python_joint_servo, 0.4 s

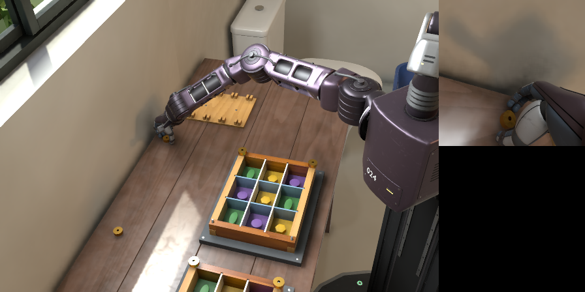R joints 87 75 -123 61 64 -46 85, 417 -646 14, 0 0 -100, 25 -97 0, 40, tips 12 13 105, 20 66 105, 5 65 105, -8 34 56, -18 33 50. Torso joints 649. Base. Camera 737 564 1076, -28 -69 -67, -89 44 -7
arm.servo_j([1.524, 1.311, -2.142, 1.070, 1.112, -0.806, 1.476])
arm.gripper.move(0.040)
arm.move_thumb(0.012, 0.013, 0.105)
arm.move_index(0.020, 0.066, 0.105)
arm.move_middle(0.005, 0.065, 0.105)
arm.move_ring(-0.008, 0.034, 0.056)
arm.move_little(-0.018, 0.033, 0.050)
torso.move(0.649)
base.move(0.000, 0.000, 0.000)

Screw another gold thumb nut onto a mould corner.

arm.gripper.move(0.029)
arm.move_thumb(0.012, 0.018, 0.105)
arm.move_index(0.020, 0.061, 0.105)
arm.move_middle(0.005, 0.059, 0.105)
arm.move_ring(-0.009, 0.034, 0.055)
arm.move_little(-0.018, 0.033, 0.049)
